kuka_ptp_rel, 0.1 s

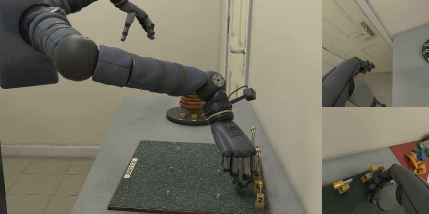R joints 105 99 -121 93 48 -75 96, 350 -706 38, 1 0 -100, -1 -100 0, 7, tips 16 35 124, 23 58 125, 6 56 126, -10 41 60, -22 40 54. L joints 94 39 -74 122 66 -99 78, 484 105 247, 0 0 -100, -100 0 0, 96, tips 15 12 123, 21 -106 124, 4 -106 125, -13 -107 122, -28 -104 102. Torso joints 695. Base. Camera -248 -1460 491, 45 85 -29, 88 -47 0

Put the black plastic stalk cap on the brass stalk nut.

R: PTP_REL {A1 -0.17, A2 -0.15, A3 1.38, A4 3.10, A5 -0.14, A6 -1.74, A7 -0.08}
R: GRIP(0.0)
L: PTP_REL {A1 -0.02, A2 -0.01, A3 -0.02, A4 -0.11, A5 -0.02, A6 0.06, A7 -0.08}
